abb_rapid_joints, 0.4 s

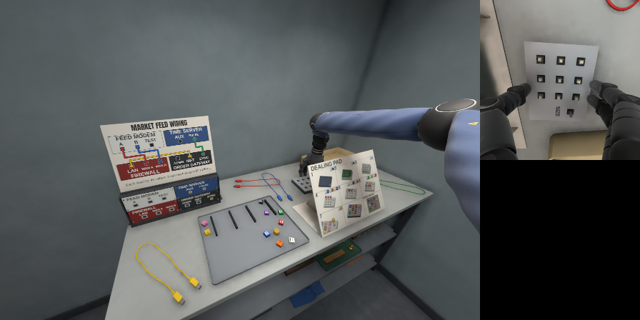R joints 108 26 -124 63 -73 25 102, 986 -314 46, 1 0 -100, 91 41 2, 107, tips 0 -65 177, 15 64 179, -15 64 179. Torso joints 550. Base. Camera 149 6 594, 88 11 -46, 12 -99 0
MoveAbsJ [107.6,25.8,-123.9,62.9,-72.7,25.1,102.2], vmax, fine, tool0;
g_MoveTo 106.6;
Set_thumb [0.0,-65.2,176.7];
Set_index [15.2,63.9,178.5];
Set_middle [-15.2,63.9,178.6];
Set_torso [549.5];
Set_base [0.0,0.0,0.0];

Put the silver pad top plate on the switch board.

MoveAbsJ [107.7,25.9,-123.8,62.9,-72.8,25.2,102.1], vmax, fine, tool0;
g_MoveTo 110.8;
Set_thumb [0.0,-68.9,176.3];
Set_index [15.2,64.8,178.5];
Set_middle [-15.2,64.8,178.6];
Set_base [0.1,-0.1,0.0];
